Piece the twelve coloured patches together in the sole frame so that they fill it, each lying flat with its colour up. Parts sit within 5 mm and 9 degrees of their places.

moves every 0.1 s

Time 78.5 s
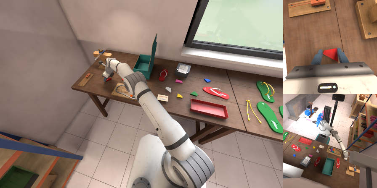C553 R418669420456588517537500593050e491593334

R500493499
R501484499501501499500
R505479498502503498500
R513477491504509496500
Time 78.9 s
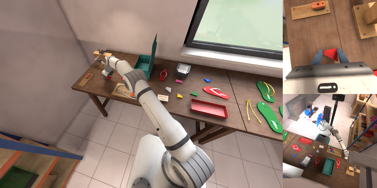C553 R419663420459589520540498592050e491587333

R524479484505517494500
R534481475504523496500
R540486469502527499500
R543491465499528503500
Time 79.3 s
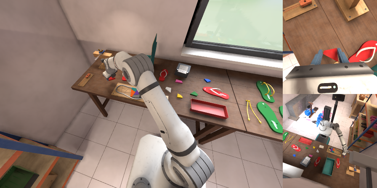C553 R433655409471589536568492573050e495562322

R543495463495528506500
R543498462493528508500
R543501463492528508500
R544503463493528506500
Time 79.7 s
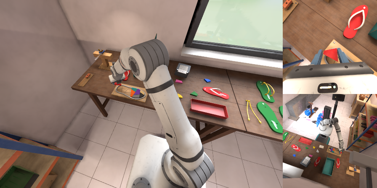C553 R450655393476589539591507541050e503545312

R543505465494528503500
R537506471497525500500
R530507477500521496500
R524507483503517494500
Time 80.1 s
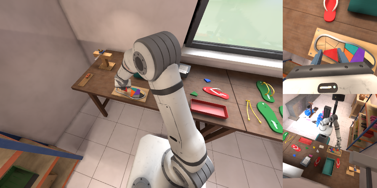C553 R465657382491590542599506509050e507537305

R520507487504514494500
R514506492504511495500
R508506496502507496500
R503505498501503498500
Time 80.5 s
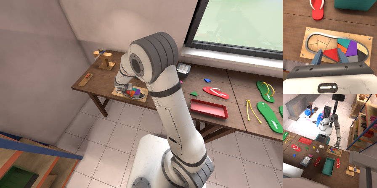C553 R470660379502588547600500496050e505537303

hold
hold
hold
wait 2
R499503501
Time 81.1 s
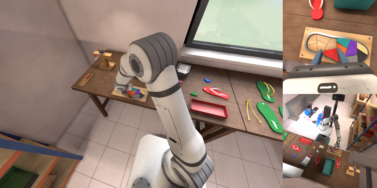C553 R470660378502588547600500496050e505537303

R499506501500501500500
R499508501
R500507500500500500500
R500505500
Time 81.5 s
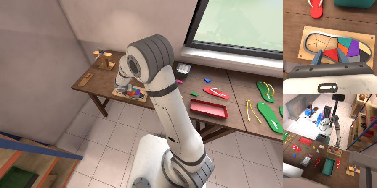C553 R470663379502588547600500495050e504539304

R500504500
R500503500
hold
hold
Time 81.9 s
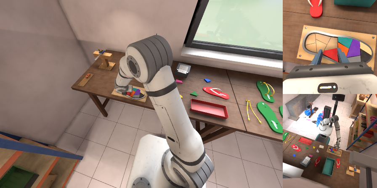C553 R470664379502588547600500495050e503539305

R500500500500500500517
hold
hold
hold
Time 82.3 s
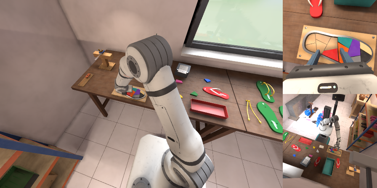C553 R470664379502588547600500495067e503540305

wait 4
R500494499
R501489499
R508483500498497502500
R517482502496494505493
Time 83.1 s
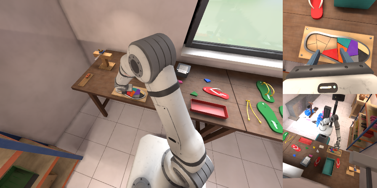C553 R471660379501589546600501496067e506537303

R525485503496492506500
R530490503496491505500
R533493504496491503500
R541493506498490501500
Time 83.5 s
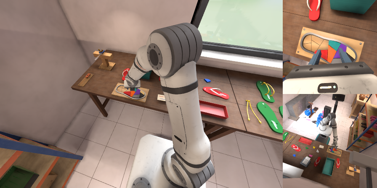C553 R483655380489591540599508508060e517532302

R549494506501488498500
R555495508502488495500
R559497508503488492500
R561499509503488490500
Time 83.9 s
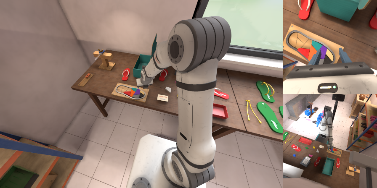C553 R505653383488591541597502524060e529529302

R563500509502489489500
R563502509501489490500
R562503509500488490500
R556504507500489493500
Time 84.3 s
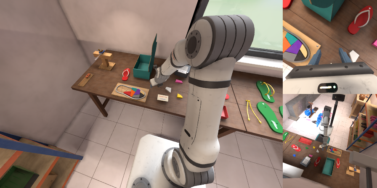C553 R531654387494591541591488540060e539528304

R547504506499490497500
R542505505498490499500
R541506505497489503500
R539508505497489507500
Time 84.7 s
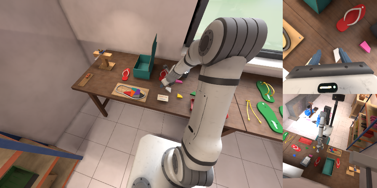C553 R550656389489592537584489553060e550531307

R531509505499490509500
R522508504500492509500
R512506502500495506500
R506506500500498503500
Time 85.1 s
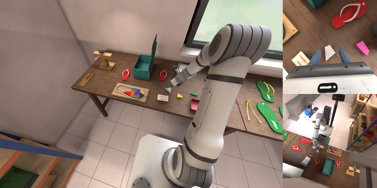C553 R560659390474591534579499562060e559535312

R501504500500499501500
hold
hold
hold
hold
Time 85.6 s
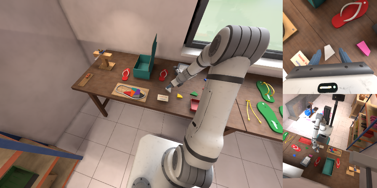C553 R560661390473590534578500563060e560536313

R500507499
R500514499500501500496
R500518499
R500516499500500500493
